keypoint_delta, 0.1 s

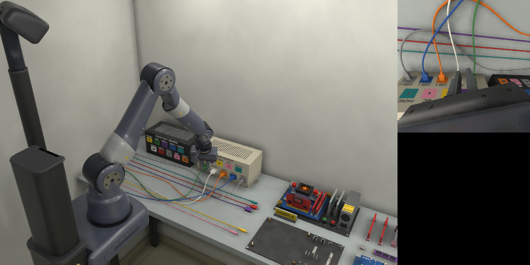R 20 941 1392, 5 97 25, -98 1 17, 14. Base. Camera 1825, 0 48 88, 100 1 0

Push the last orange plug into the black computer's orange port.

R456500518494499504494499497 B500500500
